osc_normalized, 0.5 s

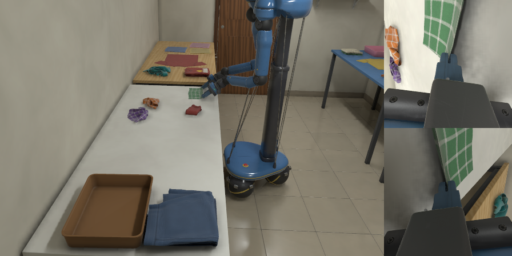R 446 -203 19, 78 -1 -62, 62 -1 78, 3. L 448 6 20, 79 -1 -62, -62 0 -79, 2. Base. Camera 515 2390 950, 1 -89 -45, -100 -2 2

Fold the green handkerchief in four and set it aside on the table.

[0.020, 0.002, 0.028, 0.000, 0.000, 0.000, 0.63, 0.020, -0.002, 0.025, -0.002, 0.002, -0.003, 0.62, 0.000, 0.000, 0.000]
